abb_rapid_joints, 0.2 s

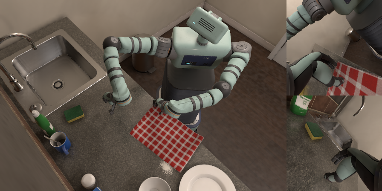R joints 135 93 -123 97 -146 148 -91, 441 -494 79, 0 0 -100, -64 -77 0, 38, tips 13 14 105, 17 65 106, 4 64 105. L joints 110 -1 -63 43 153 -101 -57, 431 -230 31, 4 -18 -98, 88 47 -5, 38, tips 13 -14 105, 18 -65 105, 3 -64 105. Torso joints 157. Camera 1025 -306 1159, -51 -1 -86, -5 100 2
T_ROB_R: MoveAbsJ [134.8,93.1,-123.0,97.2,-146.1,147.8,-91.1], vmax, fine, tool0;
T_ROB_R: g_MoveTo 37.8;
T_ROB_R: Set_thumb [12.8,14.1,104.6];
T_ROB_R: Set_index [17.3,64.6,105.6];
T_ROB_R: Set_middle [3.6,64.3,105.3];
T_ROB_L: MoveAbsJ [110.0,-1.2,-62.6,43.3,152.9,-101.4,-57.4], vmax, fine, tool0;
T_ROB_L: g_MoveTo 37.6;
T_ROB_L: Set_thumb [12.6,-14.2,104.5];
T_ROB_L: Set_index [17.7,-64.7,105.1];
T_ROB_L: Set_middle [3.4,-64.3,105.4];
Set_torso [157.0];

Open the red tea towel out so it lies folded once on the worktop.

T_ROB_R: MoveAbsJ [134.5,93.0,-122.8,97.2,-146.0,147.6,-90.9], vmax, fine, tool0;
T_ROB_R: g_MoveTo 37.9;
T_ROB_R: Set_thumb [12.9,13.7,104.7];
T_ROB_R: Set_index [17.3,64.8,105.6];
T_ROB_R: Set_middle [3.6,64.5,105.4];
T_ROB_L: MoveAbsJ [109.9,-1.2,-66.0,43.1,154.5,-99.0,-59.9], vmax, fine, tool0;
T_ROB_L: Set_thumb [12.2,-13.9,104.6];
T_ROB_L: Set_index [17.9,-65.3,105.2];
T_ROB_L: Set_middle [3.3,-64.9,105.6];
